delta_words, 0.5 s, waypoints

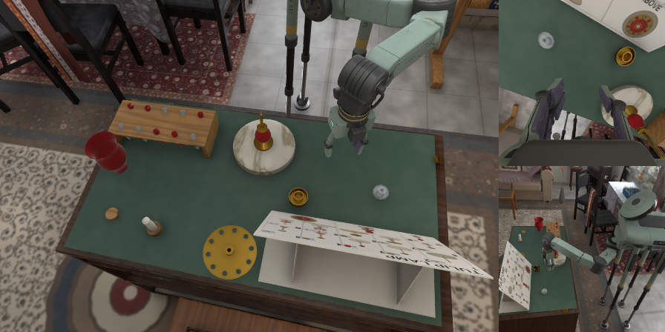R 167 748 448, 0 100 0, -97 0 -23, 60. Base. Camera 920, -8 88 48, 100 9 0

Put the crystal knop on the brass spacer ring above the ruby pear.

R right 110 down 77 near 58 ccw 14 B500500500
